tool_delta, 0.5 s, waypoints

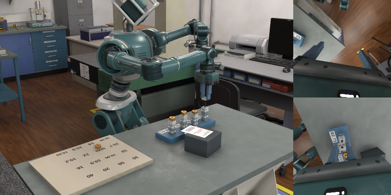R 274 526 1560, 0 100 0, 66 0 -75, 23. L 296 469 1877, 0 100 0, 41 0 91, 110. Base. Camera 678, 0 32 95, 100 1 0

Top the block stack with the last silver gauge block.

R501500516500500500496 L500500500 B500500500
